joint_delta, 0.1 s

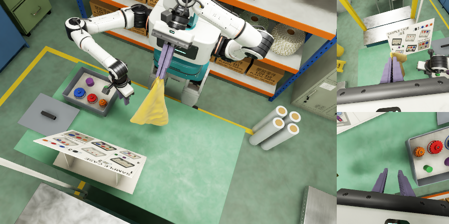R joints 100 41 -90 111 -81 93 -85, 415 -157 127, 1 0 -100, -42 -91 0, 34. L joints 145 15 -84 84 105 -102 66, 431 33 498, 62 0 -78, -6 -100 -5, 3. Torso joints 301. Base. Camera 858 182 1171, -41 -9 -91, -39 92 8

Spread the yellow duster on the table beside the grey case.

R500500500500500500500500 L475532498572498515542497 B500500500
